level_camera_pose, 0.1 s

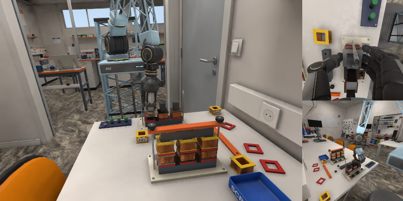R -28 324 773, -11 99 1, -11 -2 99, 51, tips 0 -38 176, 30 36 178, 0 36 178, -30 36 178. Camera 430, -2 34 94, 100 6 0
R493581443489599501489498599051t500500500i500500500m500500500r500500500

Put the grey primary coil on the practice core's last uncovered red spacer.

R493585443489599500489499599036t500514497i500492499m500492499r500492499
